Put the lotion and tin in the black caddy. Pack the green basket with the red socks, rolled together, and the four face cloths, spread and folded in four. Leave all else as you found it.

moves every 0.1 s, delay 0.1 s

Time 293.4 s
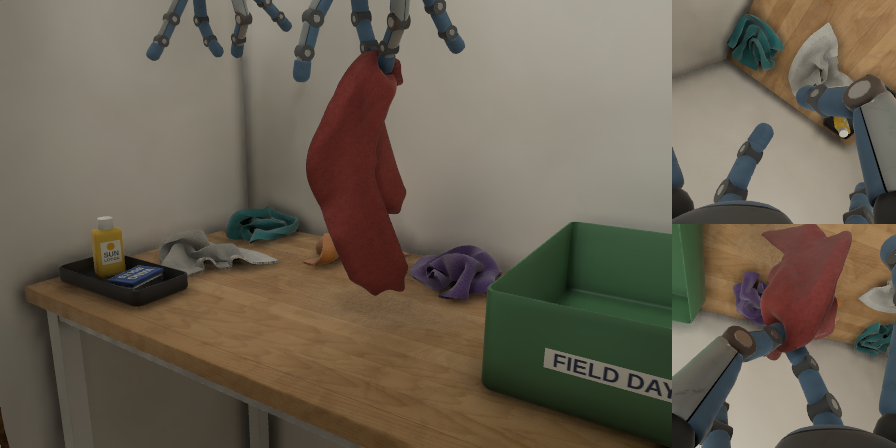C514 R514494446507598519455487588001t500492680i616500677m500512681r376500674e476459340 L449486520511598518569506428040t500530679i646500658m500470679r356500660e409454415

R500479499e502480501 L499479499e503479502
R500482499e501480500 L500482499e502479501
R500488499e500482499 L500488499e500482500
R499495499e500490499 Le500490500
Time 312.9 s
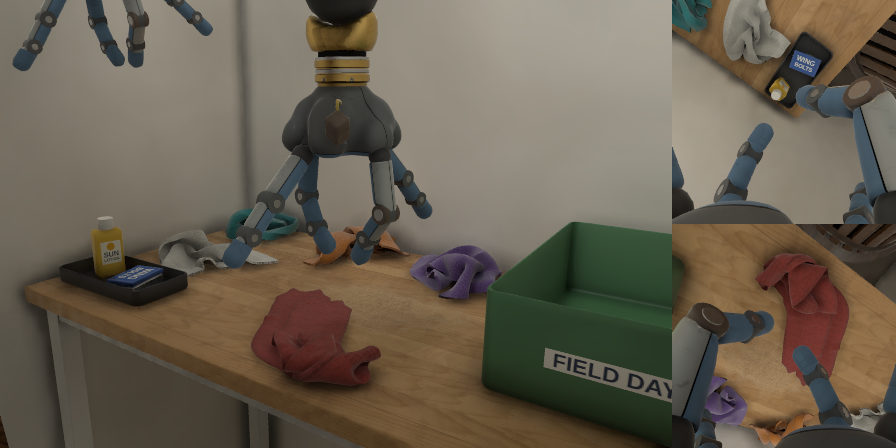C514 R501549408501600501433500574035t500473679i646500658m500527679r354500658e459444319 L420493471510598518570505429040t500530679i646500658m500470679r356500660e329436399

R497487505500501500500
R499493502
R500498500
hold
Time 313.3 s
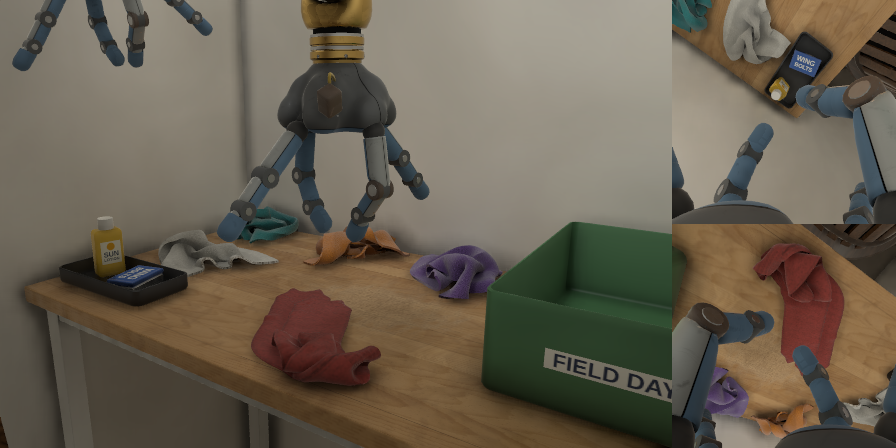C514 R500543411501600501434500575035t500473679i646500658m500527679r354500658e459444319 L420493471510598518570505429040t500530679i646500658m500470679r356500660e329436399

hold
hold
Le505502493
Le511505486
Le513506484
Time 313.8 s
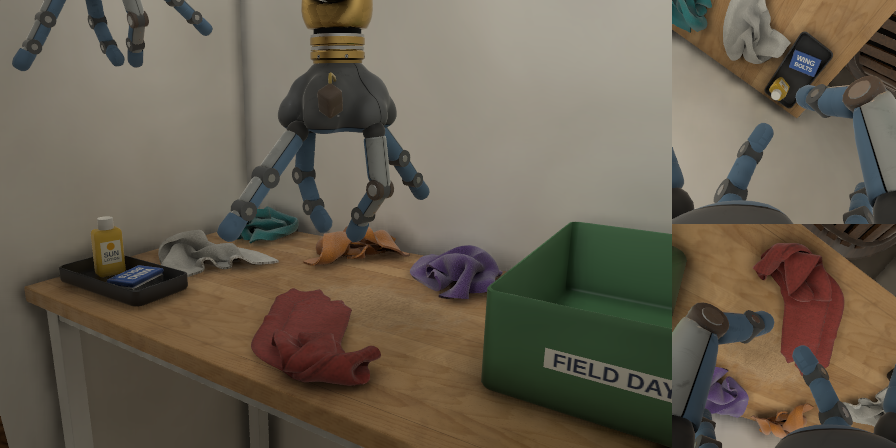C514 R500543411501600501434500575035t500473679i646500658m500527679r354500658e459444319 L420493471511598518570505428040t500530679i646500658m500470679r356500660e330437397

Le513506485
Le513505486
Le513504486
Le513504487
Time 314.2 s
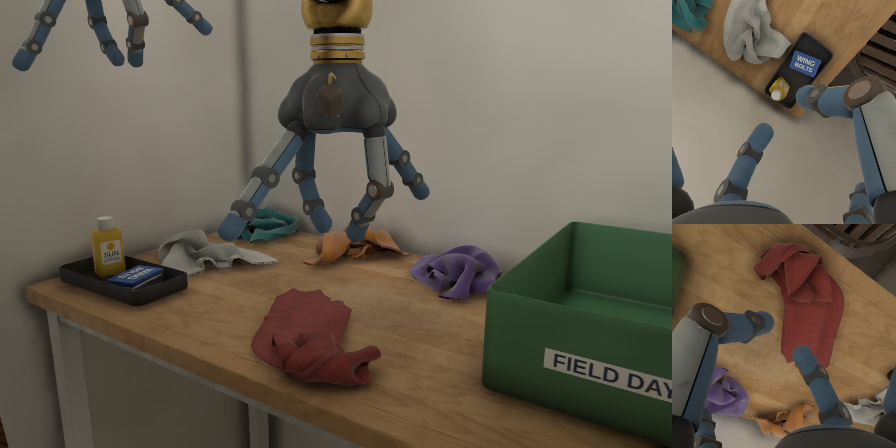C514 R500543411501600501434500575035t500473679i646500658m500527679r354500658e459444319 L420492471511598518570505428040t500530679i646500658m500470679r356500660e335439391

Le513504488
Le513504488
Le513503488
Le512503489
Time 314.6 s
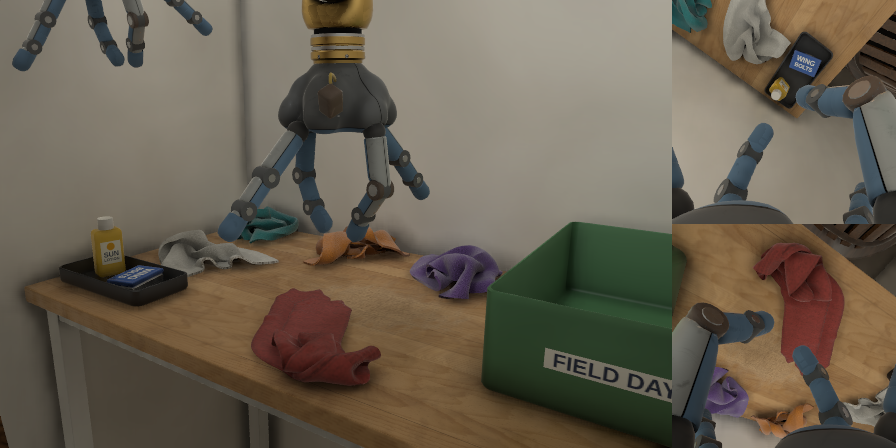C514 R500543411501600501434500575035t500473679i646500658m500527679r354500658e459444319 L420493471511598518570505429040t500530679i646500658m500470679r356500660e341441385

Le512502489
Le512502489
Le512502490
Le512502490
